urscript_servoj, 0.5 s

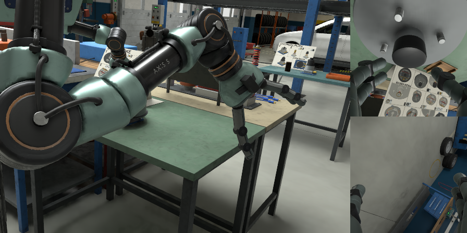R joints -16 31 138 7 -79 22, 460 -329 291, 69 -16 -71, 72 7 69, 126, tips 0 -75 145, 12 74 146, -12 74 147. L joints -23 60 110 22 -73 -3, 393 553 171, 26 46 -85, -88 48 -1, 66, tips 0 42 145, 12 -41 146, -12 -40 147. Torso joints 886. Base. Camera 26 -798 490, 40 86 -31, 91 -40 8
servoj([-0.2774, 0.5450, 2.4142, 0.1202, -1.3767, 0.3767]) # right
rq_move(0) # right
set_thumb([0.000, -0.075, 0.145]) # right
set_index([0.012, 0.074, 0.146]) # right
set_middle([-0.012, 0.074, 0.147]) # right
servoj([-0.4078, 1.0446, 1.9218, 0.3814, -1.2770, -0.0466]) # left
rq_move(122) # left
set_thumb([0.000, 0.042, 0.145]) # left
set_index([0.012, -0.041, 0.146]) # left
set_middle([-0.012, -0.040, 0.147]) # left
set_torso([0.886])
set_base([0.000, 0.000, 0.0000])

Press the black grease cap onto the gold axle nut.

servoj([-0.2761, 0.5410, 2.4141, 0.1187, -1.3785, 0.3731]) # right
set_index([0.012, 0.075, 0.146]) # right
servoj([-0.4339, 1.1553, 1.8737, 0.4718, -1.1994, -0.0178]) # left
rq_move(80) # left
set_thumb([0.000, 0.054, 0.145]) # left
set_index([0.012, -0.053, 0.146]) # left
set_middle([-0.012, -0.053, 0.147]) # left
set_base([0.000, 0.000, 0.0002])
